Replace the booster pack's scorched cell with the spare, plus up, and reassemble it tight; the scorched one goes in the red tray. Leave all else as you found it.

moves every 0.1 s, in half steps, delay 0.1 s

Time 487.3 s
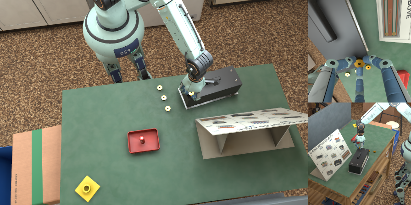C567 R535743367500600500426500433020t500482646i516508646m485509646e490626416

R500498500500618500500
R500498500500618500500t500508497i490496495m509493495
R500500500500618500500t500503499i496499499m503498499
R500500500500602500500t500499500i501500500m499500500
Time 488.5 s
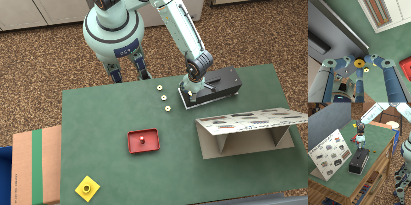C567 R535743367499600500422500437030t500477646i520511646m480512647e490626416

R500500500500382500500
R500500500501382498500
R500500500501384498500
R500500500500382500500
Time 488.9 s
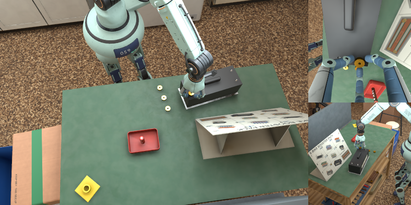C567 R535743367500600500501500400032t500476646i521512647m480512647e490626416

R500500500498382499500
R500500500498382499500
R500500500500384500500
R500500500500384500500
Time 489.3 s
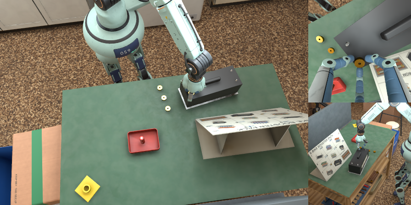C567 R535743367500600500579499439032t500476646i521512647m480512647e489626416

R500500500500382500500
R500500500497382500500
R500500500498384499500
R500500500500384500500
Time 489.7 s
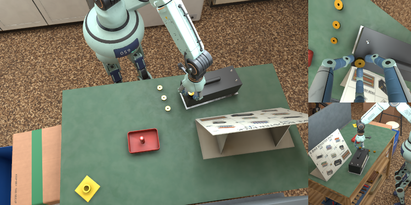C567 R535743367500600500597500523032t500476646i521512647m480512647e490626416

R500500500499384502500
R500500500500382500500
R500500500500384500500
R500500500498382499500t500505500i496498500m504497500
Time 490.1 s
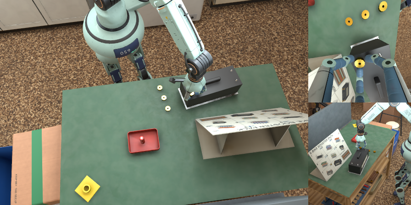C567 R535743367500600500543500591032t500476646i521512647m480512647e490626416

R500500500498382499500
R500500500500392500500i496498500m504497500
R500500500500434500500t500505500i496497500m505497500
R500500500500476500500t500499500i496497500m505497500
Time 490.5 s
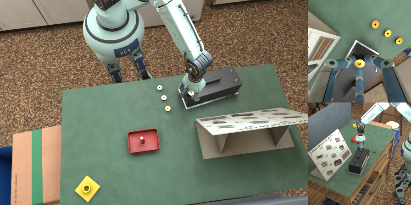C567 R535743367500600500458500591024t500480647i517510647m483510647e490626416

Rt500501500i499499500m502500500
Rt500505498i495497497m507497496
R500500500500508500500t500510496i489494494m512494493
R500500500500550500500t500515493i483490490m519490489
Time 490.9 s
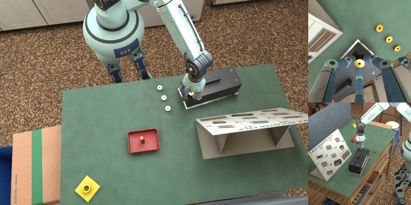C567 R535743367500600500449500586022t500481647i516509647m484508648e490626416

R500500500500594500500t500516491i480489488m521489487
R500500500500614500500t500514493i482492490m518489489
R500500500500618500500t500515492i480491488m519487487
R499498502500618500500i479492488
